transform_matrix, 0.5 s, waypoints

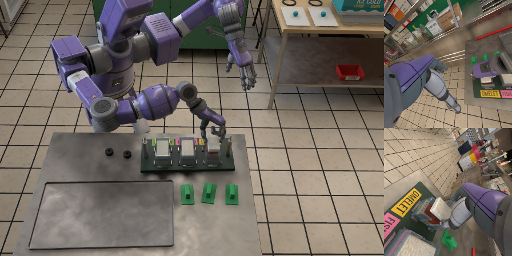R 565 171 931, 33 -17 -93, 46 89 0, 26, tips 16 18 124, 15 74 125, 7 44 68, -10 41 60. L 500 295 1132, 0 0 -100, -100 0 0, 96, tips 15 12 123, 21 -106 124, 4 -106 125, -13 -107 122. Base. Camera 1419 -445 2019, -61 37 -70, 50 87 3
right matrix: -0.826 0.460 0.326 0.565 0.427 0.888 -0.172 0.171 -0.368 -0.003 -0.930 0.931; gripper: 0.026; thumb: 0.016 0.018 0.124; index: 0.015 0.074 0.125; middle: 0.007 0.044 0.068; ring: -0.010 0.041 0.060
left matrix: 0.001 -1.000 0.000 0.500 -1.000 -0.001 0.001 0.295 -0.001 0.000 -1.000 1.132; gripper: 0.096; thumb: 0.015 0.012 0.123; index: 0.021 -0.106 0.124; middle: 0.004 -0.106 0.125; ring: -0.013 -0.107 0.122
base: 0.000 0.000 0.000

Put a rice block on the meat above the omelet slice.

right matrix: -0.830 0.451 0.329 0.563 0.419 0.893 -0.167 0.170 -0.369 0.000 -0.930 0.923; gripper: 0.011; thumb: 0.016 0.023 0.123; index: 0.016 0.069 0.125; middle: 0.007 0.044 0.067; ring: -0.010 0.041 0.059
left matrix: 0.001 -1.000 0.001 0.500 -1.000 -0.001 0.001 0.295 -0.001 -0.001 -1.000 1.133
